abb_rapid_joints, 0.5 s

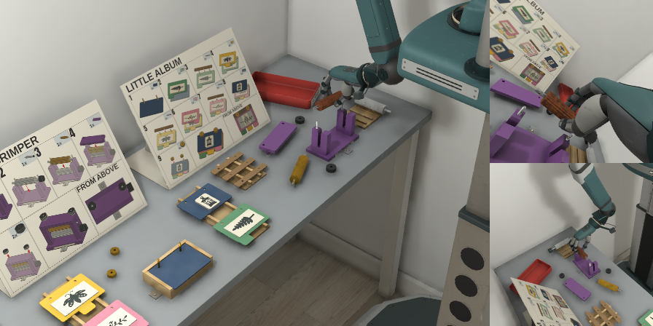R joints 4 81 126 -83 2, 451 -10 142, 33 0 -94, 94 -10 33, 23, tips 15 27 124, 24 64 126, 6 66 125. Torso joints 936. Base. Camera -638 1428 1280, 56 -56 -61, -72 -70 -1
MoveAbsJ [3.9,81.1,125.6,-82.8,2.3], vmax, fine, tool0;
g_MoveTo 22.6;
Set_thumb [15.2,27.5,123.8];
Set_index [24.2,64.5,125.6];
Set_middle [6.2,65.6,125.0];
Set_torso [935.6];
Set_base [0.0,0.0,0.0];

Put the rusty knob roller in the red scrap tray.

MoveAbsJ [7.0,68.9,115.8,-48.8,18.2], vmax, fine, tool0;
g_MoveTo 8.0;
Set_thumb [17.6,52.3,114.9];
Set_index [22.2,51.0,121.4];
Set_middle [5.6,53.4,120.0];
Set_base [-0.1,0.0,0.0];
